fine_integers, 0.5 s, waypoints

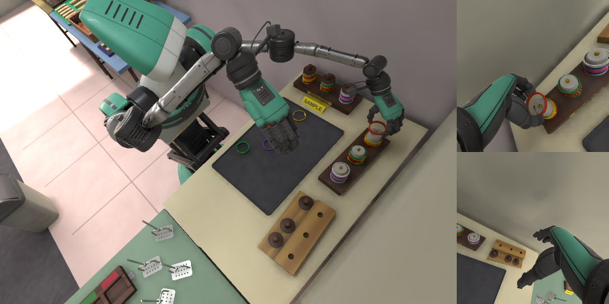R 586 -18 472, 0 0 -100, 99 -17 0, 96, tips 15 -12 123, 21 106 124, 4 106 125, -13 107 122, -28 104 102. L 729 366 137, 0 -2 -100, -95 32 0, 53, tips 15 -11 125, 21 -79 125, 3 -79 125, -12 -73 122, -28 -75 110. Base. Camera 816 -288 985, -46 26 -85, 73 66 -20
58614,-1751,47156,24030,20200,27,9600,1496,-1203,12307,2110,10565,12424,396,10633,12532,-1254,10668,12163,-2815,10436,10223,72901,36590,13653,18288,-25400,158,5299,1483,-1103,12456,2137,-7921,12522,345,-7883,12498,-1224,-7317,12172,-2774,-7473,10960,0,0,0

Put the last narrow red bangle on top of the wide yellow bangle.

58599,-1758,47160,24033,20204,27,9600,1492,-1200,12307,2112,10562,12425,393,10631,12533,-1256,10666,12164,-2816,10434,10224,73111,36784,12781,18440,-25373,137,3846,1583,-1603,12456,2121,-7600,12535,391,-7694,12504,-1228,-7373,12171,-2765,-7528,10960,-11,18,5
